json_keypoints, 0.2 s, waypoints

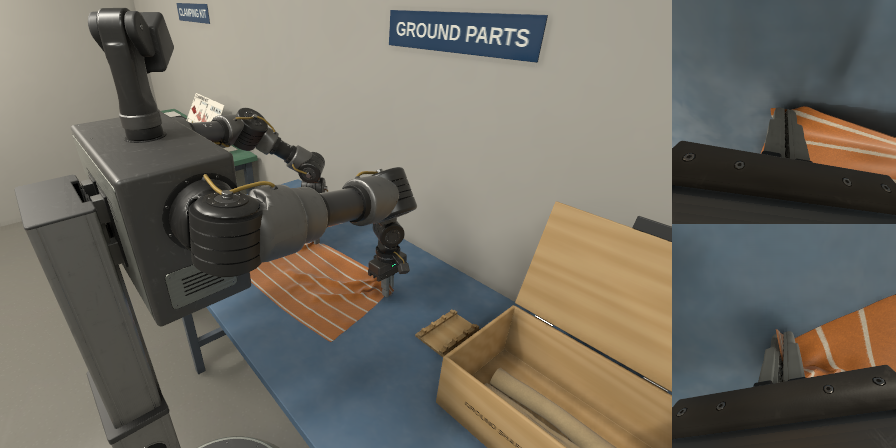R 589 -93 20, 0 -5 -100, -100 2 0, 2. L 596 282 20, 0 0 -100, -2 -100 0, 2. Base. Camera -119 -760 803, 53 69 -49, 79 -62 -1
{"right": {"points": [588.8, -86.9, 139.8, 599.9, -93.1, 20.0, 577.8, -92.8, 19.9]}, "left": {"points": [596.0, 281.8, 139.8, 595.5, 270.7, 19.8, 596.0, 292.6, 19.7]}, "base": [0.0, 0.0, 0.000]}

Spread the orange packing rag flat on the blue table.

{"right": {"points": [597.5, -86.8, 139.6, 619.8, -93.2, 19.8, 575.7, -92.4, 19.7]}, "left": {"points": [596.4, 290.8, 139.3, 595.6, 268.9, 19.3, 596.5, 312.7, 19.3]}}
